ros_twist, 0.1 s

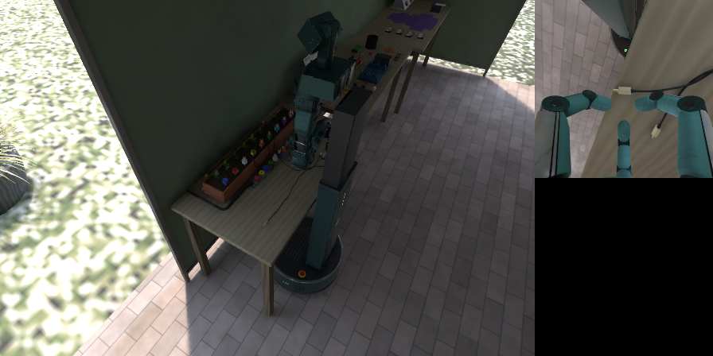R -7 -242 881, -9 -4 -99, 98 -16 -9, 36, tips 0 -28 137, 22 13 136, -22 13 136. Base. Camera -397 1081 2154, 37 -57 -73, -85 -53 -1

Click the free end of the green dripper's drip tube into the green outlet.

twist: {linear: {x: -0.001, y: 0.002, z: -0.013}, angular: {x: 0.00, y: 0.00, z: 0.00}}
gripper: {position: 0.023}
thumb: {thumb_x: 0.000, thumb_y: 0.000, thumb_z: 0.000}
index: {index_x: 0.000, index_y: 0.000, index_z: 0.000}
middle: {middle_x: 0.000, middle_y: 0.000, middle_z: 0.000}
cmd_vel: {linear: {x: 0.000, y: 0.000}, angular: {z: 0.00}}
